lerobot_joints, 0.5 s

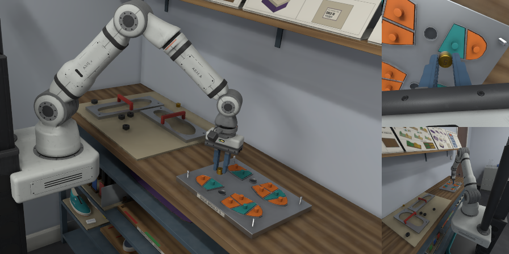R joints 50 34 97 1 50 104, 418 -427 94, 0 1 -100, -42 91 1, 20. Torso joints 508. Base. Camera -442 -1271 763, 59 69 -41, 78 -62 9
{"j1.pos": 50.2, "j2.pos": 33.8, "j3.pos": 96.7, "j4.pos": 0.6, "j5.pos": 50.1, "j6.pos": 104.4, "grip.pos": 18, "t1.pos": 507.7, "forward.pos": 0.0, "left.pos": 0.0, "turn_left.pos": 0.0}

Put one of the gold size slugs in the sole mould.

{"j1.pos": 53.2, "j2.pos": 37.9, "j3.pos": 94.3, "j4.pos": 0.2, "j5.pos": 47.9, "j6.pos": 106.3, "grip.pos": 0, "t1.pos": 507.7, "forward.pos": 0.0, "left.pos": 0.0, "turn_left.pos": 0.0}
